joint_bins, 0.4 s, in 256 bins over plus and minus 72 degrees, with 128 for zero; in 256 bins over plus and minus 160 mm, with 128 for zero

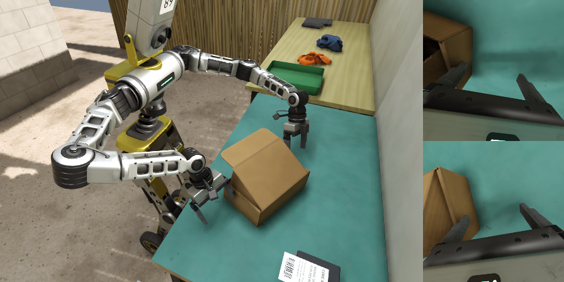R joints 107 65 -121 118 -109 58 84, 452 -276 65, 36 5 -93, -40 -89 -20, 110. L joints 80 21 -80 54 88 -69 8, 627 110 65, 21 -31 -93, 40 89 -21, 110. Torso joints 422. Base. Camera 640 -700 745, -33 69 -65, 90 43 -1

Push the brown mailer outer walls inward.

127 124 129 127 127 129 132 255 128 127 128 130 127 127 131 255 128 128 128 128
